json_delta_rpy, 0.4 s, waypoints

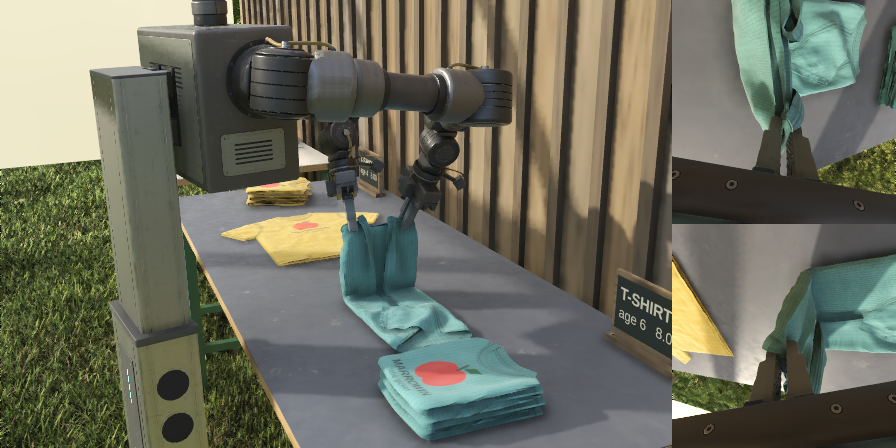R 487 20 178, -18 40 -90, -16 -91 -37, 8. L 367 48 180, -7 -40 -91, -43 -82 39, 8. Base. Camera -428 -1330 673, 46 84 -29, 87 -49 -3

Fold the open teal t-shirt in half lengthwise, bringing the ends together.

{"right": {"position": {"x": -1.4, "y": 17.1, "z": 0.2}, "rotation": {"roll": 0.0, "pitch": 0.0, "yaw": 2.0}}, "left": {"position": {"x": -2.2, "y": 13.1, "z": -0.6}, "rotation": {"roll": 0.0, "pitch": 0.0, "yaw": 1.8}}, "base": {"forward": 0.0, "left": 0.0, "turn_left": -1.2}}
